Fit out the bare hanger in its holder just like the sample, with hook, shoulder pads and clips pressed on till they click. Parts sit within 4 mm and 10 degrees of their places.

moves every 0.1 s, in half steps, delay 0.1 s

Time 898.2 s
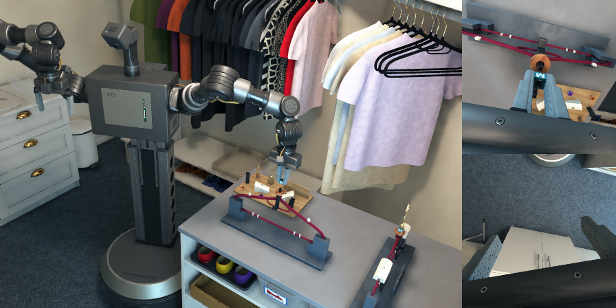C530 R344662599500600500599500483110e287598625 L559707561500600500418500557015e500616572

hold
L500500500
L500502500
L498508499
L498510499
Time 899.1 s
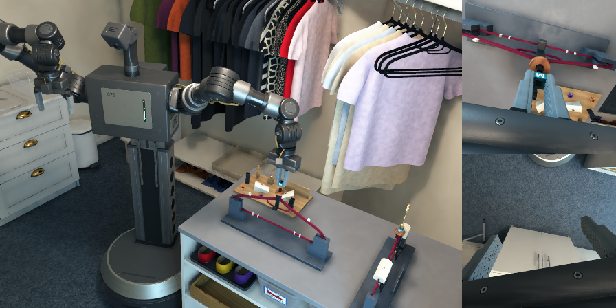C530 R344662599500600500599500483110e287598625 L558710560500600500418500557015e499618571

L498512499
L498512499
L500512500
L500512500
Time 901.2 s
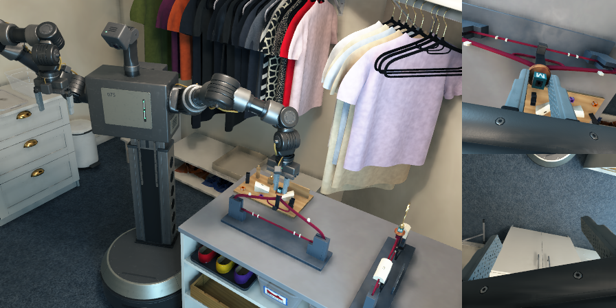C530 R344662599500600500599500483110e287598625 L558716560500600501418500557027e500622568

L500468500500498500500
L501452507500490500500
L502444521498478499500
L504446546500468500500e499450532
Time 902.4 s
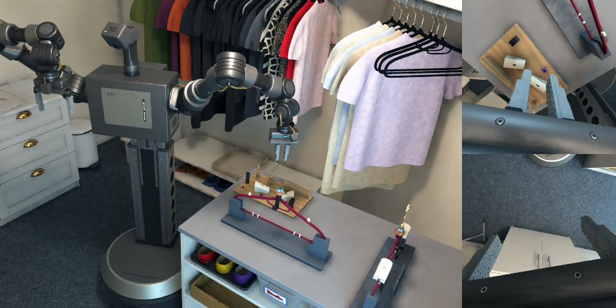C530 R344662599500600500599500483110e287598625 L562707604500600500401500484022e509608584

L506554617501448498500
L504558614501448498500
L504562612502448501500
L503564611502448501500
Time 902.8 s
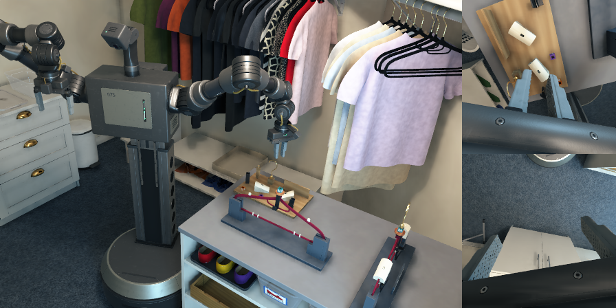C530 R344662599500600500599500483110e287598625 L563718627500600500413500450022e525614591

L500566607500450500500
L499562598500452500500
L499554585500458500500e564540562
L500538564500468500500
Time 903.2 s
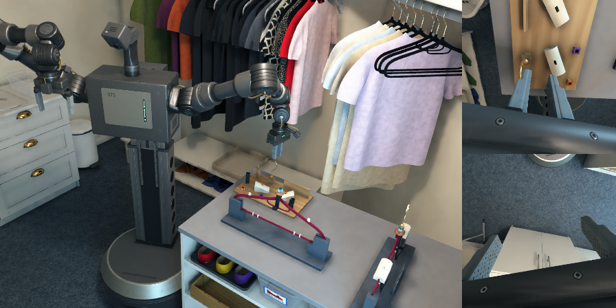C530 R344662599500600500599500483110e287598625 L564731647499600500434500425022e540623603

L498526543500476500500
L499512522
L499504506503496499500
hold
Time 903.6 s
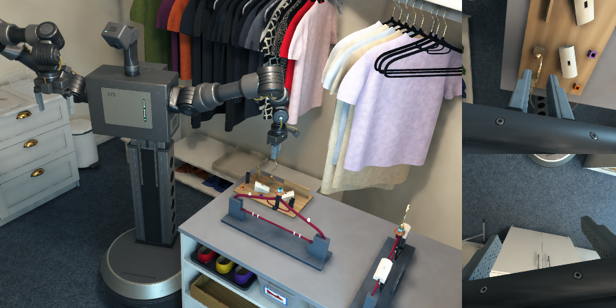C530 R344662599500600500599500483110e287598625 L563734653499600500443500418022e544626608

hold
hold
L499514502
L502532501
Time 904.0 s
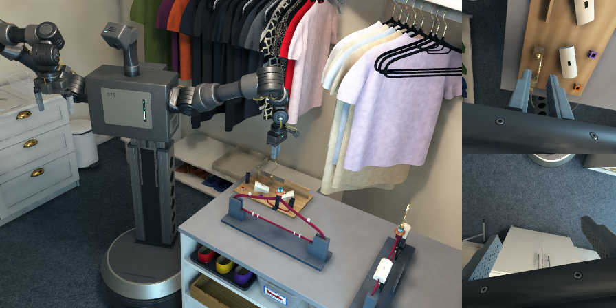C530 R344662599500600500599500483110e287598625 L563735652500600501442500418022e544627608

L502556501498498499500
L502570501
L500572500
L500560500
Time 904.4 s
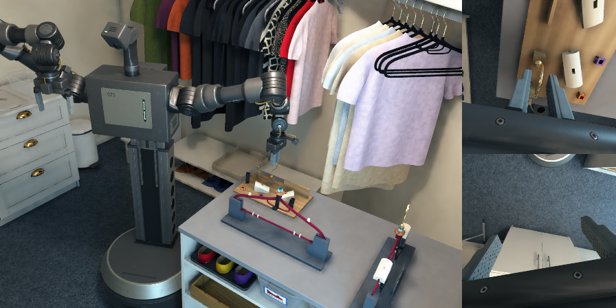C530 R344662599500600500599500483110e287598625 L564747653500600500443500418022e549635611

L498544499
L498532499
L498518499
hold
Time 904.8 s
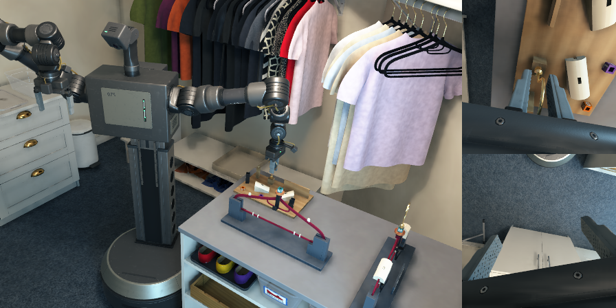C530 R344662599500600500599500483110e287598625 L564755652500600500443500418022e551639613

hold
L500498500500500500478
hold
hold
hold
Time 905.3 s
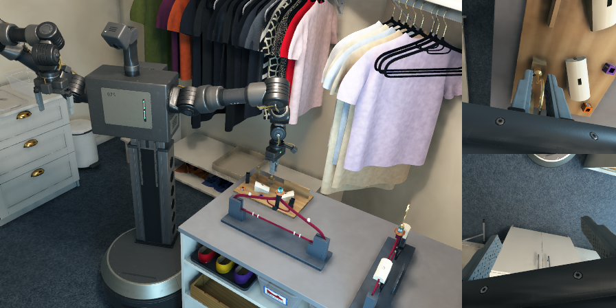C530 R344662599500600500599500483110e287598625 L564754652500600500443500418004e551639613

hold
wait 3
L499486502
L500470500
L499460497
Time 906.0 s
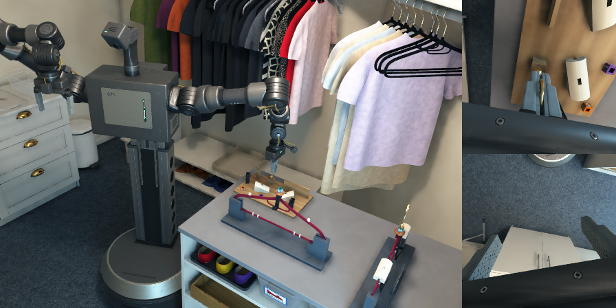C530 R344662599500600500599500483110e287598625 L564753653500600500443500418003e551637612

L498460490
L494452473
L492444455
L489432436e443432452
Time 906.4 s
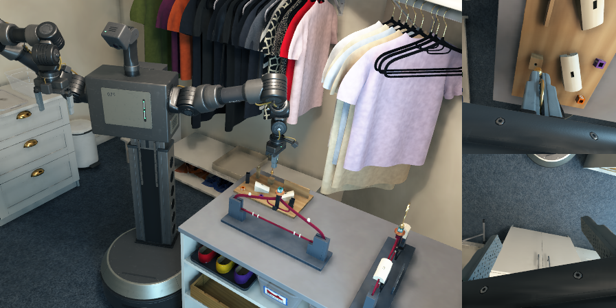C530 R344662599500600500599500483110e287598625 L563744649500600500443500418003e545630607

L487422422e428424446
L486414410e416424442
L484414409e410430442
L486416406e405436448
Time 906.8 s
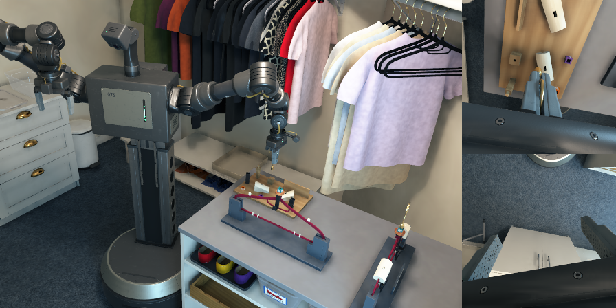C530 R344662599500600500599500483110e287598625 L561728633500600500443500418003e529615595

L486418406e405442457
L488420405e408448465
L488420405e411452473
L492424402e418458483
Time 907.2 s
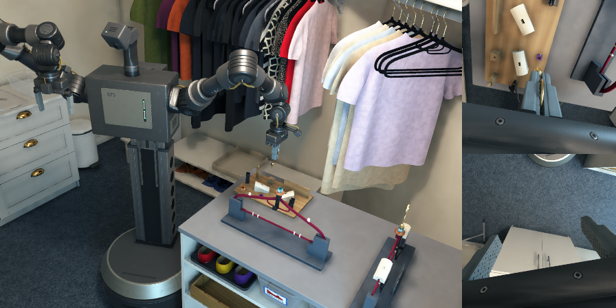C530 R344662599500600500599500483110e287598625 L558712614500600500443500418003e510605588

L492426400e427464491
L497428395e440470497
L502432393e455476502
L507442391e474482504
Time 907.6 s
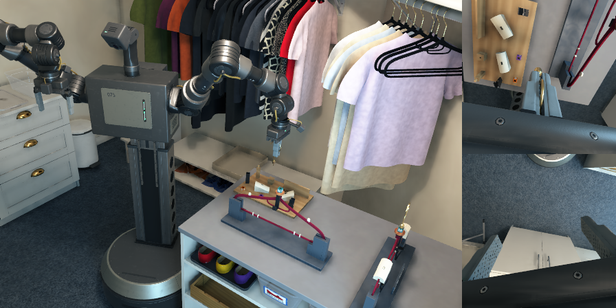C530 R344662599500600500599500483110e287598625 L556697594500600500443500418003e498598587

L511450389e490490507
L512464391e504498502
L510482401e514508498
L507506416
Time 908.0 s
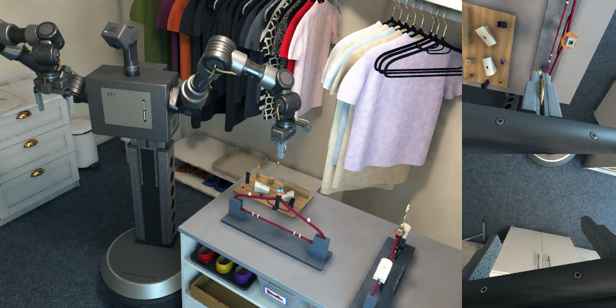C530 R344662599500600500599500483110e287598625 L558688572500600500443500418003e497598587

L506524433
L505534454
L503532473
L500522489
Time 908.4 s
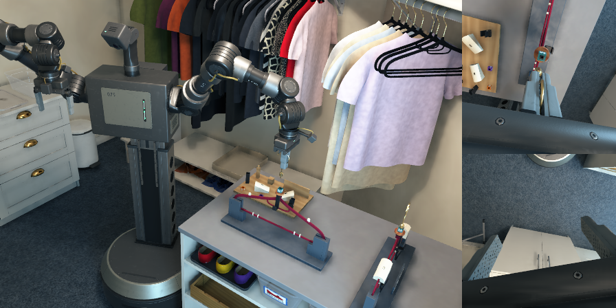C530 R344662599500600500599500483110e287598625 L559692560500600500443500418003e501603583

L500508500500502500500
L499500502
L499498502
hold
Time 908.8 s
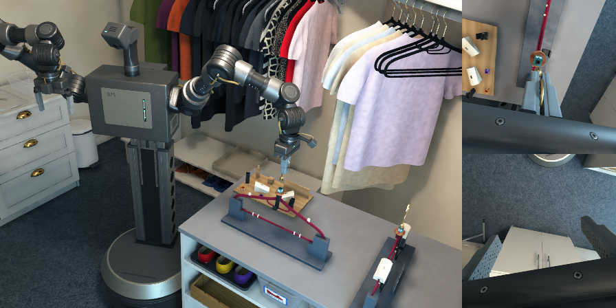C530 R344662599500600500599500483110e287598625 L559694559500600500443500418003e501603583

L500502500
L500506500
L501510503
L501512503
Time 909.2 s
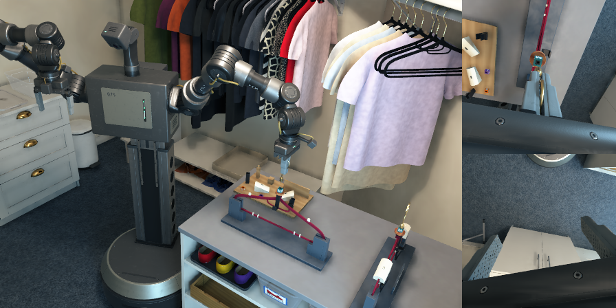C530 R344662599500600500599500483110e287598625 L559695559500600500443500418003e501604582

L501512503
L500512500
L500512500
L500512500
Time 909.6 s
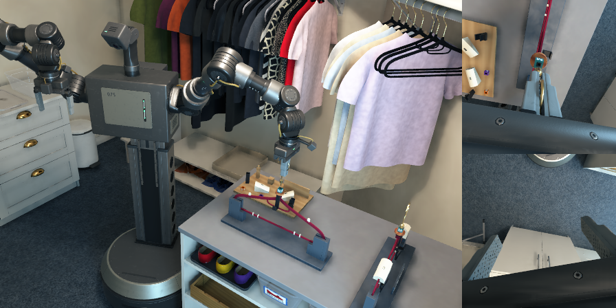C530 R344662599500600500599500483110e287598625 L559698559500600500443500418003e501605581

L500512500
L500512500
L499512502
L499512502
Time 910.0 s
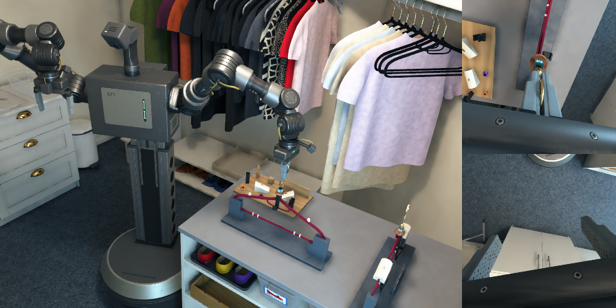C530 R344662599500600500599500483110e287598625 L559700560500600500443500418003e502607580

L500512500
L500512500
L500512500
L499512502
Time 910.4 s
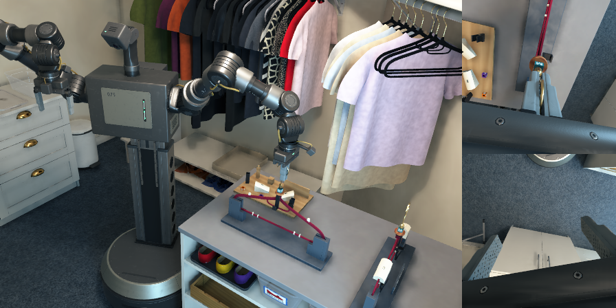C530 R344662599500600500599500483110e287598625 L559703559500600500443500418003e502608579

L499512502
L500516500
L500520500
L502526501
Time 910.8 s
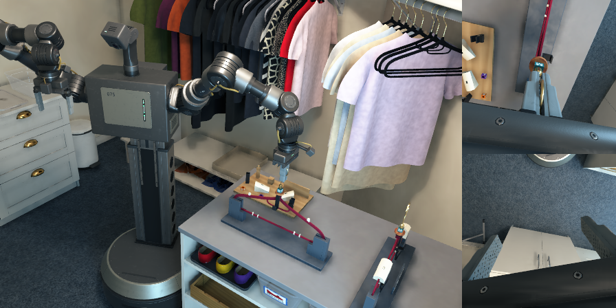C530 R344662599500600500599500483110e287598625 L559703559500600500442500418003e502609579

L501528503
L501534503
L502538501
L503504497
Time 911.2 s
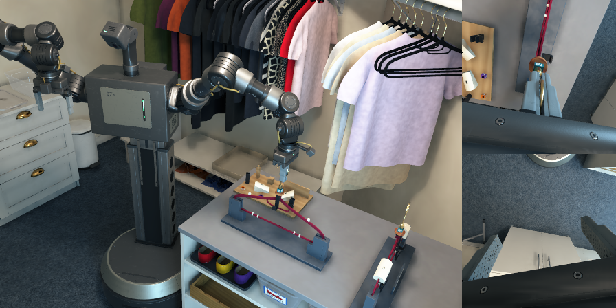C530 R343662599501600500599499483110e287598625 L559704559500600499442500418003e503609579

L503504499
hold
hold
hold
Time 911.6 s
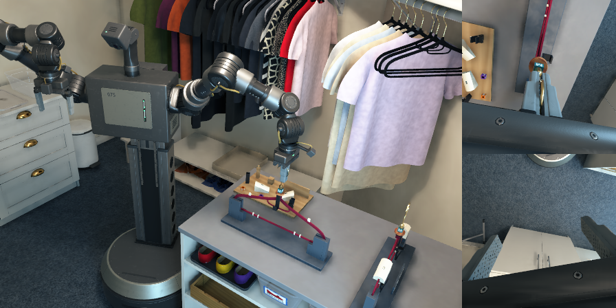C530 R344662599500600500599500483110e287598625 L560704559500600500442500418003e502609579

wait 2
L498498504
L498492504
L499492502
hold
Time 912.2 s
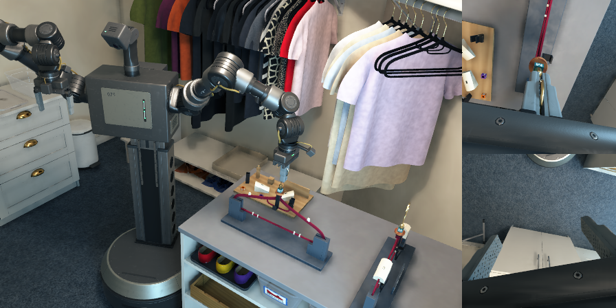C530 R344662599500600500599500483110e287598625 L559703560500600500442500418003e502608579

hold
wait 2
L500502500
L500504500500500500540
L499504502500500500540
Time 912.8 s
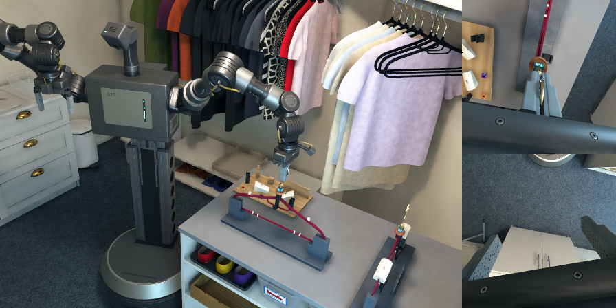C530 R344662599500600500599500483110e287598625 L559703559500600500443500418003e502608579

L499502502500500500540
L500500500500500500528
hold
hold
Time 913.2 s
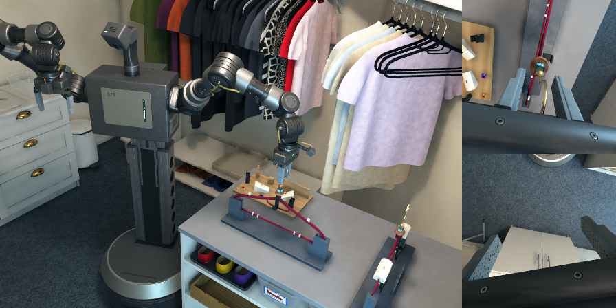C530 R344662599500600500599500483110e287598625 L559703560500600500443500418043e502608579

hold
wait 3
L499482502
L499462502
L499434502
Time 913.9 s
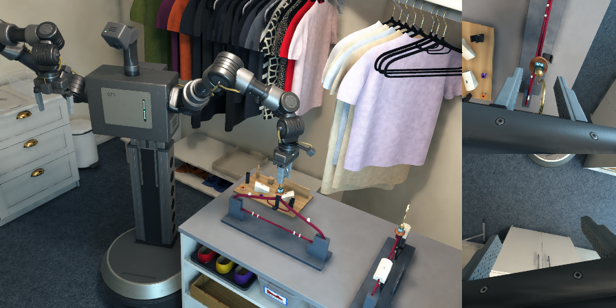C530 R344662599500600500599500483110e287598625 L560701560500600500443500418045e502606580

L499412502500498500500
L499388508
L497378516500496500500
L498384528500496500500
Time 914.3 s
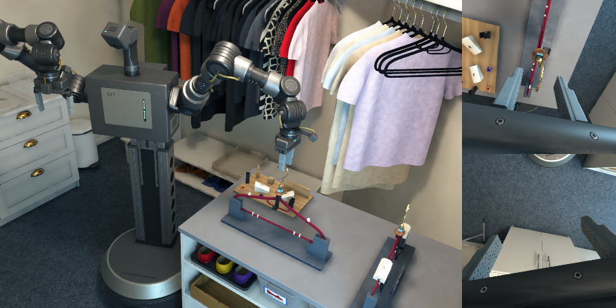C530 R344662599500600500599500483110e287598625 L559683560500600500443500418045e499596589

L498404539502496501500
L496438549502496501500
L495472555500494500500
L493510565500494500500
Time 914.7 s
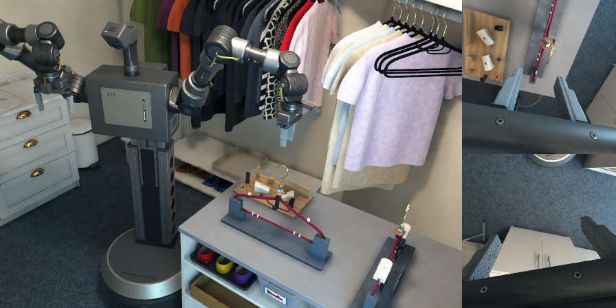C530 R344662599500600500599500483110e287598625 L559666569500600500446500416045e496589598

L490538575502494501500
L491568584502496501500e485510476
L492588586500496500500
L492602586500496500500
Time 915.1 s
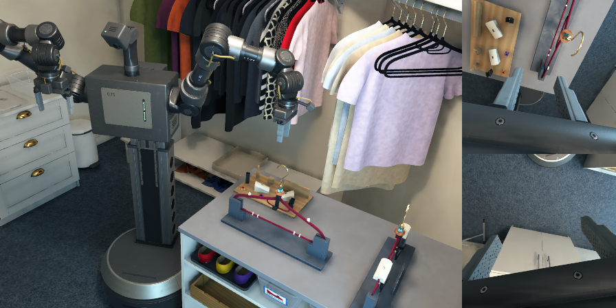C530 R344662599500600500599500483110e287598625 L557675584500600500449500414045e493591594

L492606582502494501500
L491610579
L490610575502496501500
L491610577500496500500e565548483
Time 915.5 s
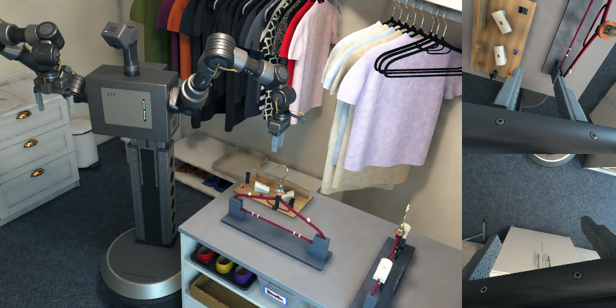C530 R344662599500600500599500483110e287598625 L555697600499600500452500413045e501599587

L491610577500494500508e575550494
L491610577500494500500e582556502
L491610577501494498500e588566509
L490606575501492498500
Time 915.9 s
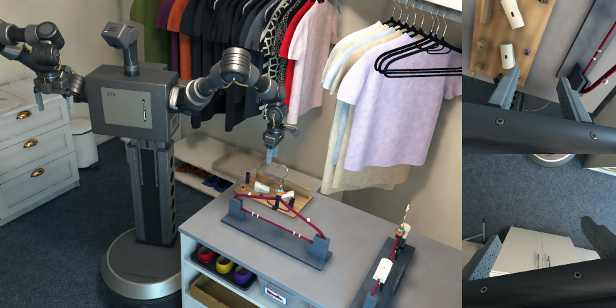C530 R344662599500600500599500483110e287598625 L554719615499600500455500411053e517611587

L489604572500490500500
L492592562500486500500
L492584556501482498500
L493578550501476498500
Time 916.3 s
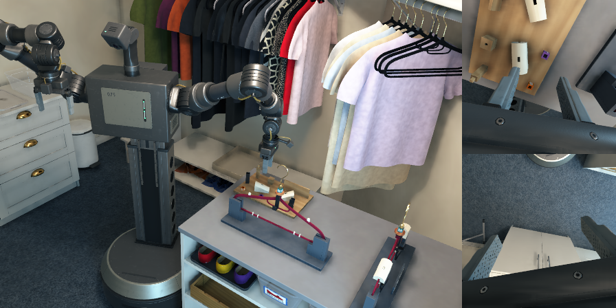C530 R344662599500600500599500483110e287598625 L552739629499600500462500407053e534625593

L490576546500472500500
L491564535500474500500
L493546525500480500500
L496522514
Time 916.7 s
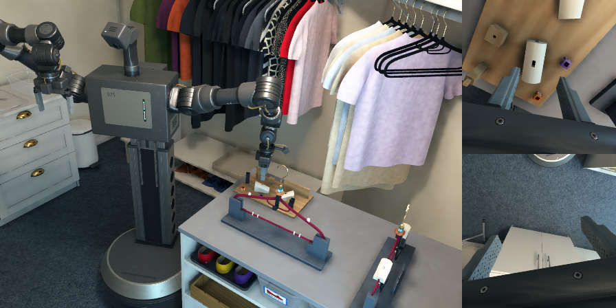C530 R344662599500600500599500483110e287598625 L551753637499600500479500402053e544636599

L498508505500496500500
hold
hold
hold
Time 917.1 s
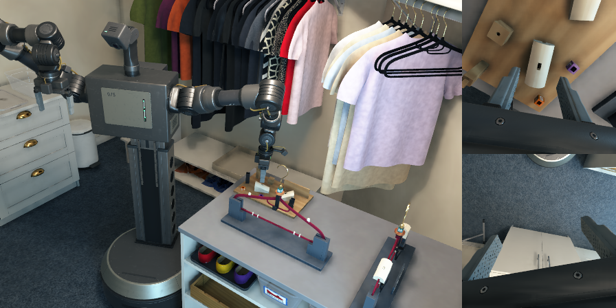C530 R344662599500600500599500483110e287598625 L550755638499600500482500402053e544637600

L502512501
L502526501
L500542500
L500552500
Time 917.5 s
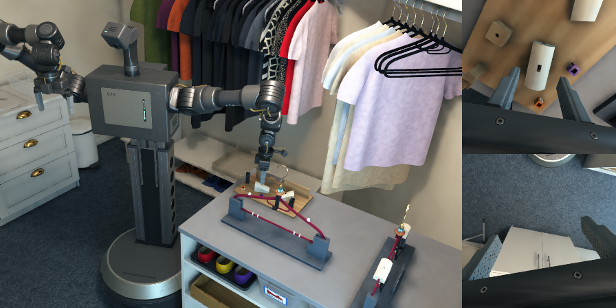C530 R344662599500600500599500483110e287598625 L550758638499600500482500402053e546640601

L500550500
L500544500
L500532500
L500526500
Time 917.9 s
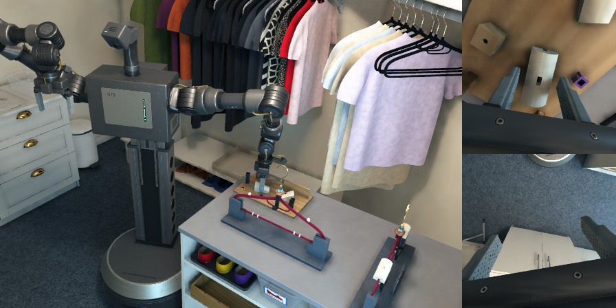C530 R344662599500600500599500483110e287598625 L550768638499600500482500402053e550646605

L500514500
hold
hold
L498500499501500498460
